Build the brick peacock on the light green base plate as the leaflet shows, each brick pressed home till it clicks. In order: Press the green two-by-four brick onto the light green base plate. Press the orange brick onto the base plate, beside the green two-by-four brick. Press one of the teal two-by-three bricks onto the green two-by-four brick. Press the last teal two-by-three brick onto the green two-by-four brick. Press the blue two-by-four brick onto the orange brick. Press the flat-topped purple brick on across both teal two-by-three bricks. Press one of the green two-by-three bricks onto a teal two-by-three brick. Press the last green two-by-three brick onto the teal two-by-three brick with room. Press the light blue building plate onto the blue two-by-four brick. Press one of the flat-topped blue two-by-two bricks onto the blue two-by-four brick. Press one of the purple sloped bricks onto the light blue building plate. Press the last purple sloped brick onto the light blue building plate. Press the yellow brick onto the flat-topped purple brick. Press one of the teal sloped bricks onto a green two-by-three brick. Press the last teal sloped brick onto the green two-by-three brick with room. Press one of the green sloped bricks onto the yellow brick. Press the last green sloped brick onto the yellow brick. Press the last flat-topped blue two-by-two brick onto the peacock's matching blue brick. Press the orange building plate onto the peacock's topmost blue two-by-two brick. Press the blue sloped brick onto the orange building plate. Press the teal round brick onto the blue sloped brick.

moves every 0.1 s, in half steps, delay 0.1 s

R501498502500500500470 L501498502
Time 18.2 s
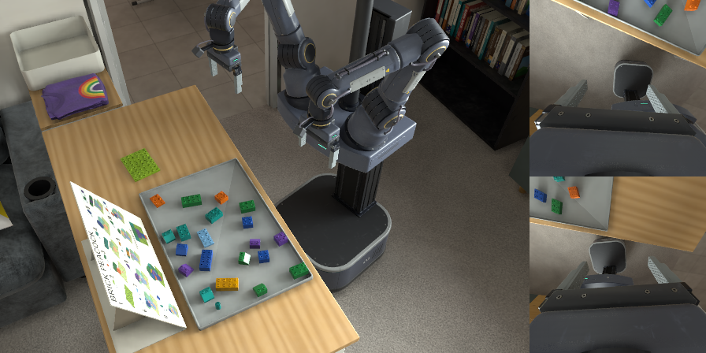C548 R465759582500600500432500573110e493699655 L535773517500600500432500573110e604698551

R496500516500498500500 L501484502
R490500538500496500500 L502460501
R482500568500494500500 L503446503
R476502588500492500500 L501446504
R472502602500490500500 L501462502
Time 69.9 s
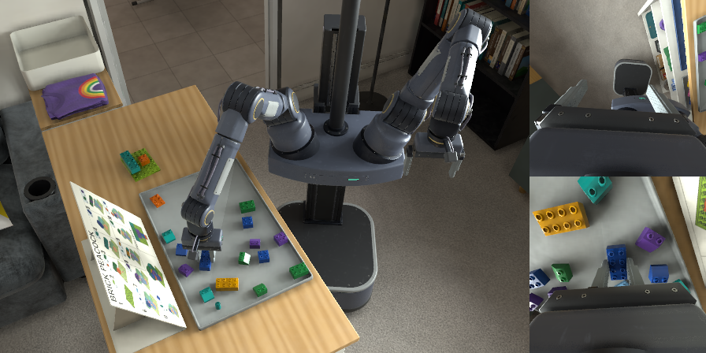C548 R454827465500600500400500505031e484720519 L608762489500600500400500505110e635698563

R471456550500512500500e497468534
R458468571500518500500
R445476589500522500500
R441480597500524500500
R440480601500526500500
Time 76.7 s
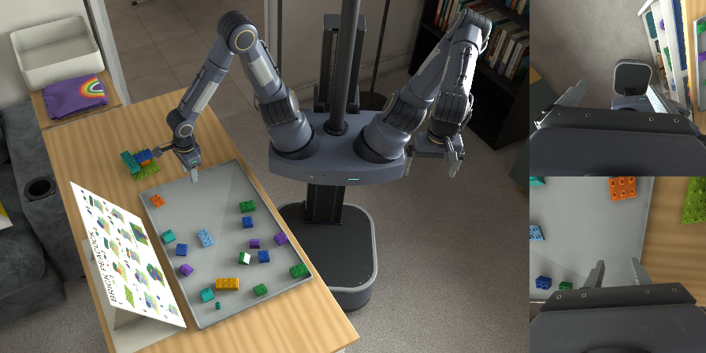C548 R440817532500600500443500582049e480699563 L608762490500600500400500505110e634698563

R592500438e528494488
R592502438
R594504437500502500500
R592506438
R590508438
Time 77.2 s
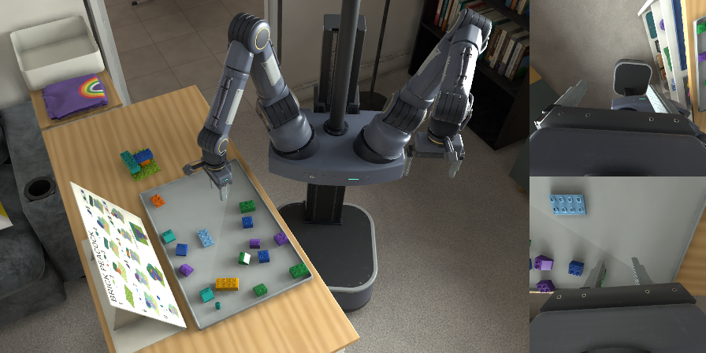C548 R465819515499600500444499583049e489698556 L608762489500600500400500505110e634698563

R590508438
R590508438
R590510438
R591512440
R590514438499502498500
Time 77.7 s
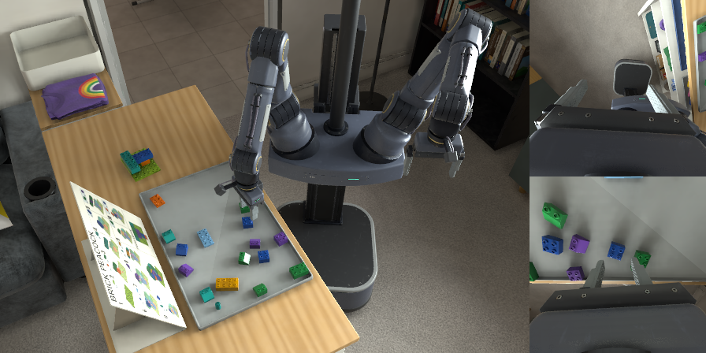C548 R490822498499600501444499583049e504700543 L608762489500600500400500505110e634698563

R588514439
R585516442
R566512456
R545508470
R523504485
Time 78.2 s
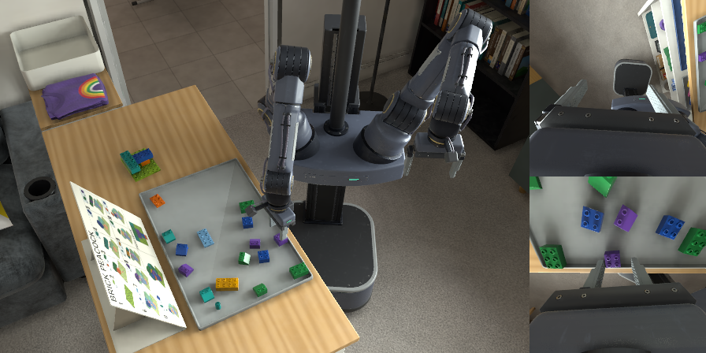C548 R510825485500600501445499583049e517706533 L608762489500600500400500505110e635698563

R507500496
R499498502
hold
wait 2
R497500503
R494500502
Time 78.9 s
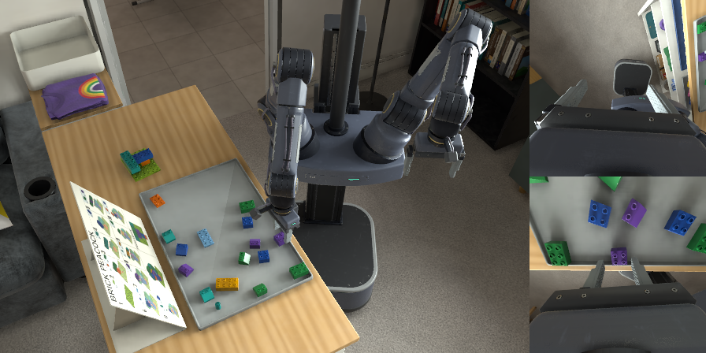C548 R511825484500600500445500583049e517706533 L608762490500600500400500505110e635698563

hold
hold
hold
R500512506498504501500
R500526508498506501500
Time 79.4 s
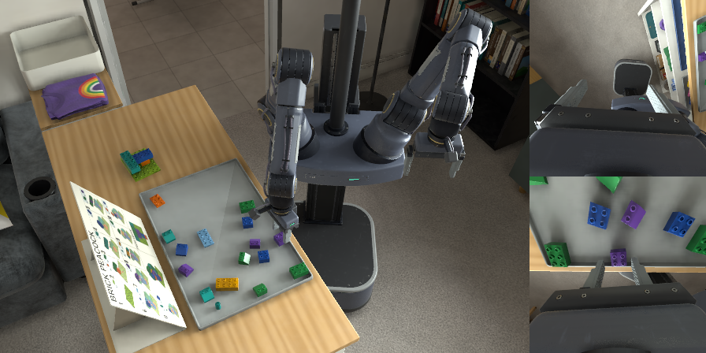C548 R510826484500600500445500584049e517706532 L608762490500600500400500505110e635698563

R500528506500504500500
R501522504
R501512502
hold
hold
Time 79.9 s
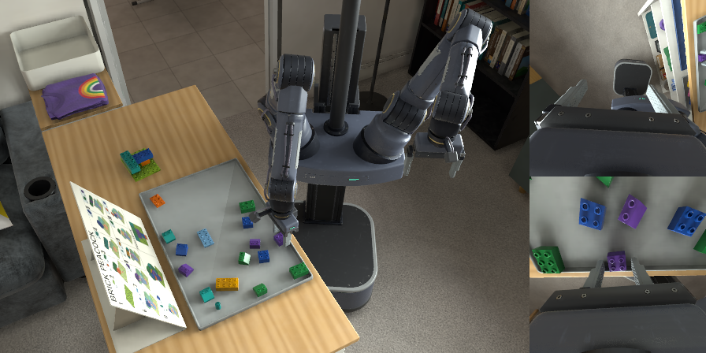C548 R510832485500600500447500585049e517709529 L608762489500600500400500505110e635698563

R499498502500500500460
R499498502500500500460
R499500502500500500460
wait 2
R500498500500500500461
hold
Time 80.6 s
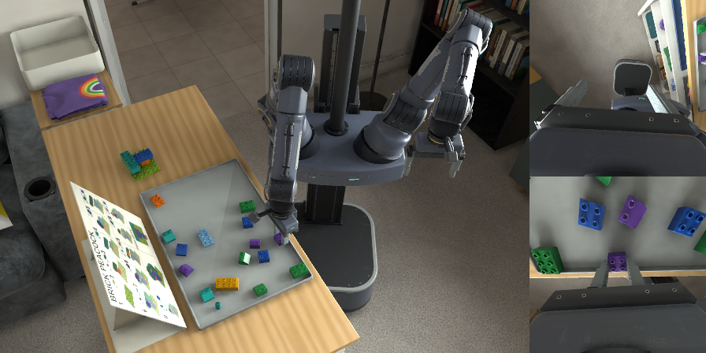C548 R510832485500600500447500585031e517709529 L608762489500600500400500505110e635698563

hold
hold
R499500502
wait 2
R499476502
R493452506
R477450515
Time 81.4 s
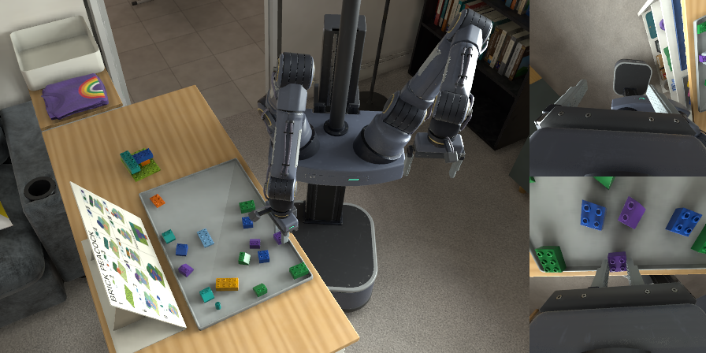C548 R509827485500600500447500585031e517706533 L608762489500600500400500505110e635698563

R458460527500498500500
R433470541
R413478553500498500500
R406484557
R405484559500498500500e449484540
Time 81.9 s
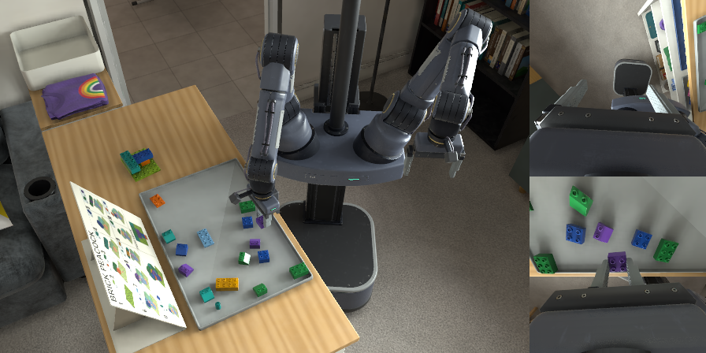C548 R489819497501600500446501584031e503700544 L608762490500600500400500505110e634698563

R406486557e453488539
R404488557501498502500
R404488557501498502500
R405488559
R405490559501498502500
